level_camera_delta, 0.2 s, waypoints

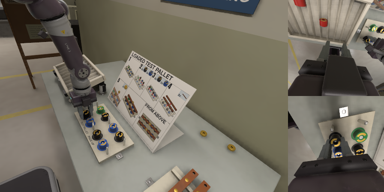R -214 477 494, 0 100 0, 81 0 59, 32. L -333 310 683, 1 100 0, 60 -1 -80, 40. Base. Camera 514, 7 57 82, 99 -11 0

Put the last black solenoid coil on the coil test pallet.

R501504500500500500490 L500500500 B500500500
